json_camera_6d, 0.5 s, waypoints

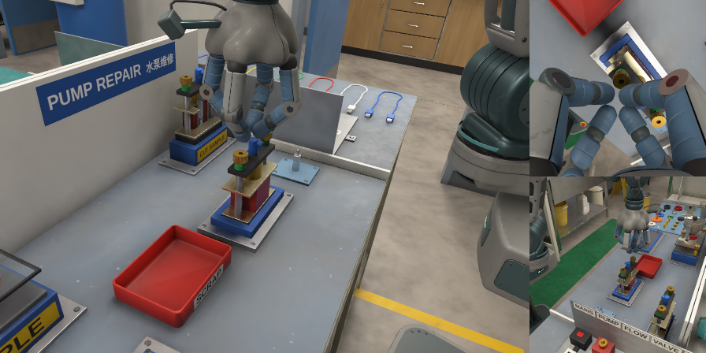R -22 -66 532, -7 84 54, 34 -49 81, 14, tips 0 -18 153, 15 0 151, 0 15 151, -15 0 151. Camera 408, 7 -84 -54
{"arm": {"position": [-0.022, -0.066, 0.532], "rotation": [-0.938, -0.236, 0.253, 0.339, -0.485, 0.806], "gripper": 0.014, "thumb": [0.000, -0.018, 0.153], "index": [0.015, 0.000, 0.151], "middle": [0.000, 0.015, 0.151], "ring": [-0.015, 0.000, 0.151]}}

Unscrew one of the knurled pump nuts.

{"arm": {"position": [-0.031, -0.063, 0.536], "rotation": [-0.588, -0.469, 0.659, 0.805, -0.266, 0.530], "gripper": 0.026, "thumb": [0.000, -0.023, 0.158], "index": [0.023, 0.000, 0.158], "middle": [0.000, 0.023, 0.157], "ring": [-0.023, 0.000, 0.158]}}
